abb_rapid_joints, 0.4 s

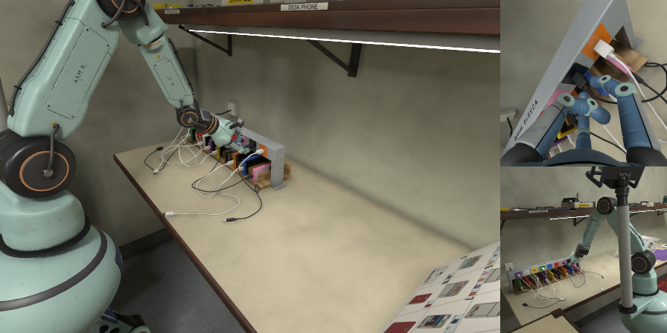R joints -16 25 123 40 -31 147, 571 89 132, 78 -10 -62, -62 -9 -78, 28, tips 0 29 103, 17 10 147, -15 9 147. Torso joints 287. Base. Camera 7 -655 536, 55 70 -46, 79 -62 1
MoveAbsJ [-16.2,24.9,122.6,40.2,-30.9,147.5], vmax, fine, tool0;
g_MoveTo 27.9;
Set_thumb [0.0,28.7,102.7];
Set_index [16.8,10.1,147.4];
Set_middle [-15.3,8.8,146.7];
Set_torso [287.3];
Set_base [0.0,0.0,0.0];

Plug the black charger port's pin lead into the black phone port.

MoveAbsJ [-16.1,24.9,122.6,40.1,-30.8,147.6], vmax, fine, tool0;
g_MoveTo 26.8;
Set_thumb [0.0,29.6,102.5];
Set_index [15.3,8.8,146.7];
Set_middle [-14.8,8.7,146.6];
Set_base [0.0,-0.3,0.0];
